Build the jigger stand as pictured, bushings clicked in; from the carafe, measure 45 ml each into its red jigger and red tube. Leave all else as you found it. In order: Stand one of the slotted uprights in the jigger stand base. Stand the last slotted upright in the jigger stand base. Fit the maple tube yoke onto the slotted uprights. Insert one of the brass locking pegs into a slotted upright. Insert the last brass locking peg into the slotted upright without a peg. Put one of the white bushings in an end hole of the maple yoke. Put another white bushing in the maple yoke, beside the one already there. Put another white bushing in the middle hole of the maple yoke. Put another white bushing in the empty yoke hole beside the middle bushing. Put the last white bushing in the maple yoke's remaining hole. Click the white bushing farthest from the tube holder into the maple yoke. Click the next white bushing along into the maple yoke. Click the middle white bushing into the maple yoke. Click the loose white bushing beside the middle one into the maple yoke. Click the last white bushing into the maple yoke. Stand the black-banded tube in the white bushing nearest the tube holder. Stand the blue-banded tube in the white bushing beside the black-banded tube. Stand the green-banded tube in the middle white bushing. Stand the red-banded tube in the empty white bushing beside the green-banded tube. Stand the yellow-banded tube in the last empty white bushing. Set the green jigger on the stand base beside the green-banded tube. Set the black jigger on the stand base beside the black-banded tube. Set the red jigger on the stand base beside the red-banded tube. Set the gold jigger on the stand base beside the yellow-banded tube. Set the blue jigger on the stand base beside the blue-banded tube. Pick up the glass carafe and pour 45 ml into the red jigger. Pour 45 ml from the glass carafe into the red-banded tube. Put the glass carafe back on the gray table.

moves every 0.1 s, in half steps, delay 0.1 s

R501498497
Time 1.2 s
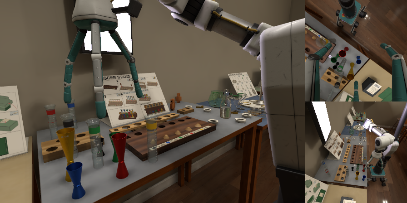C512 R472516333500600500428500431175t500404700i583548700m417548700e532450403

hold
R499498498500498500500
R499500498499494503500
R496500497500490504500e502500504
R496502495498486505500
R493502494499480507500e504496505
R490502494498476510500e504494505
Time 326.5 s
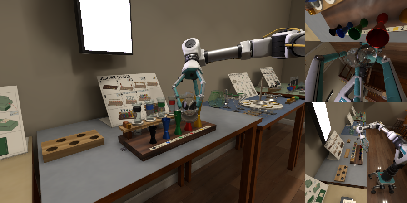C512 R534537395487576437599509491051t500457701i521517701m481516702e629482412

hold
hold
hold
hold
hold
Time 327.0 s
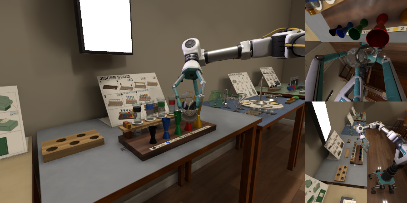C512 R534537395487576437599509491051t500457701i521517701m481516702e629482412

hold
R501496497498500501500
R501496497494500501500
R502494499490500502500
R501494502486500502500
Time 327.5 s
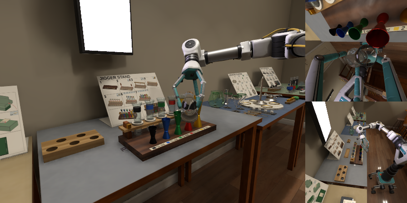C512 R534537395487575435599509491051t500457701i521517701m481516702e629482412

R500494500485500505500
R502496499486500504500
R502494499488500503500
hold
R499494498494500501500
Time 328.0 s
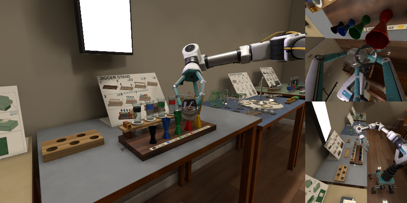C512 R534536395485567428599511490051t500457701i521517701m481516702e628485413

R499494498496500500500
R499492498496500500500
R501492497496500502500
R501492497495500503500
hold
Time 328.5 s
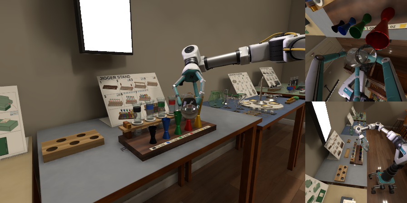C512 R534535395485565425599511489051t500457701i521517701m481516702e628485413

R501494497496500500500
R499494498496500500500
hold
R499496498496500502500
hold
